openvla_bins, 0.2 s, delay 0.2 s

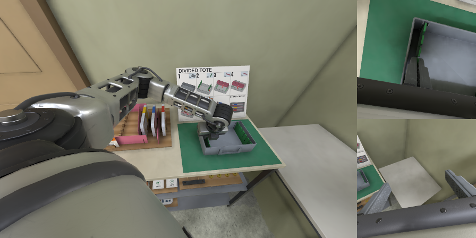R 470 -7 -77, 54 -10 83, 84 -3 -55, 110. L 132 81 570, -3 44 90, 100 -6 6, 2. Base. Head 42 43. Camera 501, 0 -73 -68

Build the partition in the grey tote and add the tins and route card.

128 128 128 128 128 128 255 128 128 128 128 128 128 30 128 128 128 128 128
